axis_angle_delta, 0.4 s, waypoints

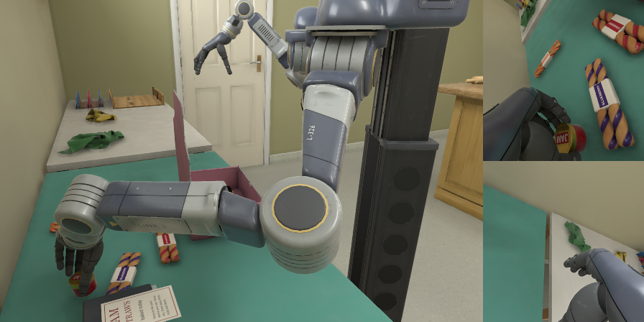R 383 -469 356, 0 0 -100, 100 0 0, 96, tips 15 -12 123, 21 106 124, 4 106 125, -13 107 122, -28 104 102. L 547 291 57, 24 9 -97, -40 92 -2, 38, tips 15 -15 124, 21 -68 126, 4 -69 126, -12 -62 121, -28 -64 109. Base. Camera 226 802 485, 4 -94 -35, -100 -4 0

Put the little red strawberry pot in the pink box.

right position: -0.1 0.0 0.0
left position: -6.4 -1.0 6.0; rotation: -0.51 -0.15 -0.85 13.5; gripper: 2.4; thumb: 0.0 -0.7 -0.1; index: 0.0 0.2 -0.1; middle: 0.0 0.2 -0.1; ring: 0.0 0.0 0.0; little: 0.0 0.0 0.0
base: 0.0 0.0 0.0
